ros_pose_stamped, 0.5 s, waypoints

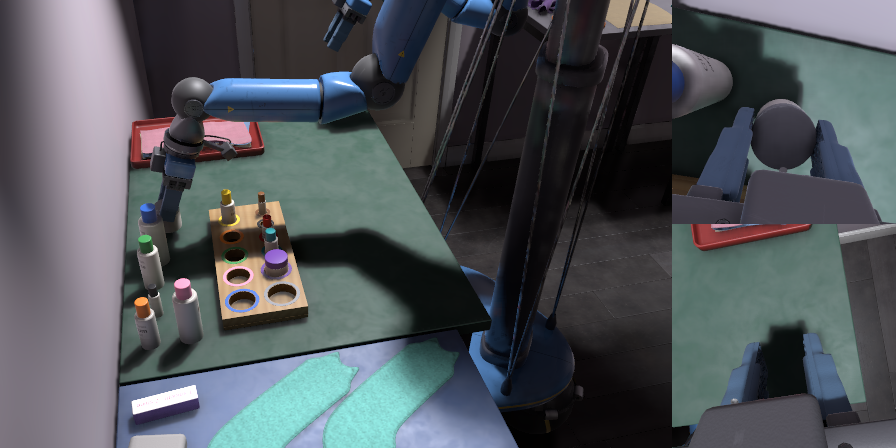R 415 -64 1006, 40 29 -87, 59 -81 0, 30. L 518 495 868, 28 20 -94, 59 -81 0, 45. Base. Camera -150 1286 1565, 30 -74 -60, -92 -38 1
right_pose: {position: {x: 0.4153, y: -0.0644, z: 1.0062}, orientation: {x: -0.919, y: -0.299, z: -0.243, w: 0.079}}
right_gripper: {position: 0.0303}
left_pose: {position: {x: 0.5179, y: 0.4949, z: 0.8679}, orientation: {x: -0.936, y: -0.307, z: -0.165, w: 0.055}}
left_gripper: {position: 0.0454}
base: {forward: 0.0000, left: 0.0000, turn_left: 0.000}

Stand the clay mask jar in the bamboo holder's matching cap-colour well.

right_pose: {position: {x: 0.4151, y: -0.0645, z: 1.0063}, orientation: {x: -0.919, y: -0.299, z: -0.243, w: 0.079}}
left_pose: {position: {x: 0.4472, y: 0.5078, z: 0.8907}, orientation: {x: -0.936, y: -0.307, z: -0.166, w: 0.056}}
left_gripper: {position: 0.0425}
